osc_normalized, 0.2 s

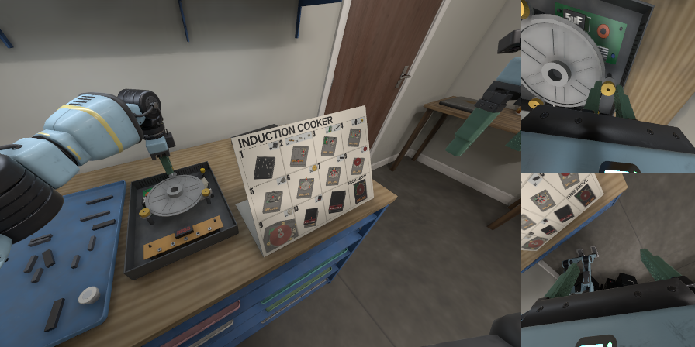R 402 -420 1155, 0 0 -100, 0 -100 0, 110. L 691 234 944, 0 0 -100, 94 34 0, 24. Base. Camera 203 -11 1306, 75 -10 -65, -13 -99 0

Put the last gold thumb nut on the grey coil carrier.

[0.000, 0.000, 0.000, 0.000, 0.000, 0.000, -1.00, 0.000, 0.000, 0.000, 0.000, 0.000, 0.000, 0.99, 0.000, 0.000, 0.000]
